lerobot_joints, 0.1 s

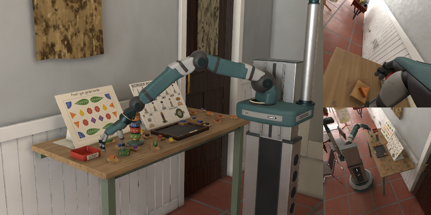R joints 39 65 65 12 -7, 642 -453 64, -3 -7 -100, 84 -55 2, 73, tips 15 2 126, 24 89 126, 6 89 125. Torso joints 736. Base. Camera 1841 895 674, -73 -64 -23, -66 75 0
{"j1.pos": 38.7, "j2.pos": 65.1, "j3.pos": 64.6, "j4.pos": 12.1, "j5.pos": -6.9, "grip.pos": 76, "thumb_x.pos": 15.2, "thumb_y.pos": 1.8, "thumb_z.pos": 125.6, "index_x.pos": 23.8, "index_y.pos": 89.5, "index_z.pos": 125.5, "middle_x.pos": 6.4, "middle_y.pos": 89.4, "middle_z.pos": 125.4, "t1.pos": 735.6, "forward.pos": 0.0, "left.pos": 0.0, "turn_left.pos": 0.0}

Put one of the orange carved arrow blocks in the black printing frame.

{"j1.pos": 40.0, "j2.pos": 64.8, "j3.pos": 65.3, "j4.pos": 12.0, "j5.pos": 4.2, "grip.pos": 60, "thumb_x.pos": 15.2, "thumb_y.pos": 7.6, "thumb_z.pos": 124.5, "index_x.pos": 23.8, "index_y.pos": 77.5, "index_z.pos": 125.5, "middle_x.pos": 6.4, "middle_y.pos": 77.4, "middle_z.pos": 125.4, "t1.pos": 735.6, "forward.pos": 0.0, "left.pos": 0.0, "turn_left.pos": 0.0}
